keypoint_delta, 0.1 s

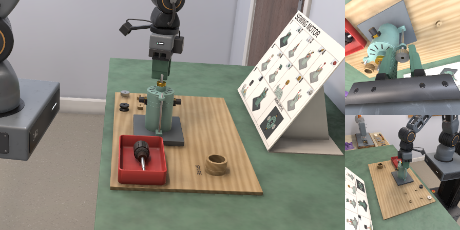R 10 456 1349, 0 100 0, 15 0 99, 25. Base. Camera 1409, 3 39 92, 100 -8 0

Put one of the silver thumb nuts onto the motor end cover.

R500506500501499508499499492 B500500500
